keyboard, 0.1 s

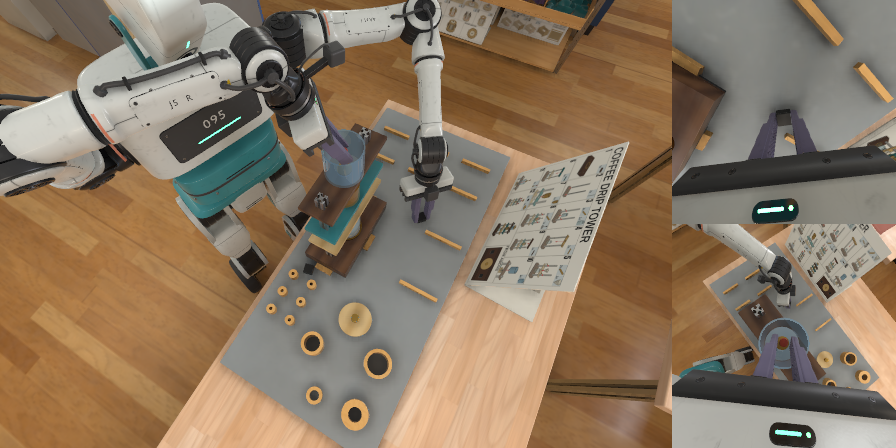R -13 552 395, 39 92 10, 26 0 -97, 23. L 207 937 436, 6 98 -20, 96 0 28, 25. Base. Camera 970, -4 91 40, 100 5 0

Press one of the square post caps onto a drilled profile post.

R> z7 L> x25
